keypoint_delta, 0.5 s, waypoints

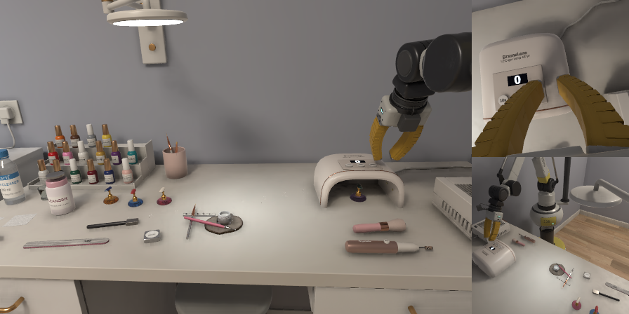R 350 262 729, 4 87 49, 100 1 -9, 21. Camera 379, -1 32 95, 100 5 0

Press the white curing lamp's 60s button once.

R501509500504499499495499500
